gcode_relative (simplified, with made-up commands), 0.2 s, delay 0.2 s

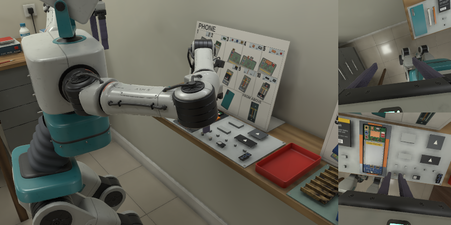R 396 -252 33, 0 0 -100, 17 -99 0, 26. L 235 281 218, 0 0 -100, 0 -100 0, 128. Base. Camera -87 -1009 569, 38 79 -47, 89 -45 -4

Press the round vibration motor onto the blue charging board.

T1 G91 G1 X-1.0 Y0.1 Z-5.7 A0.0 B0.0 C0.0 S22.0
